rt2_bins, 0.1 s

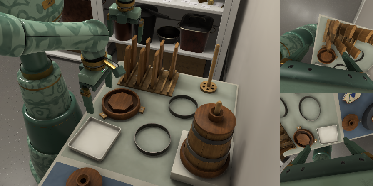R 383 -152 231, 0 0 -100, 0 -100 0, 110. L 312 194 226, -4 -1 -100, 100 8 -4, 110. Base. Camera 712 -646 796, -27 67 -69, 93 37 0

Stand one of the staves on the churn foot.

0 128 128 128 128 128 128 0 128 128 128 128 128 128 0 129 129 128
